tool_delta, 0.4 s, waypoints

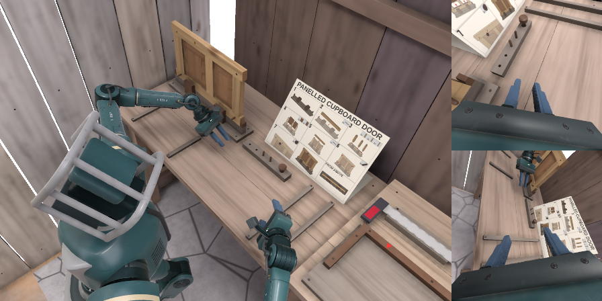R 136 945 577, -2 46 89, 45 -79 42, 67. L 1 1084 997, 60 74 -29, -59 17 -79, 26. Base. Camera 1170, 1 75 66, 100 -1 0

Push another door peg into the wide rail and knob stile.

R500500500 L552461556482449522500 B500500500
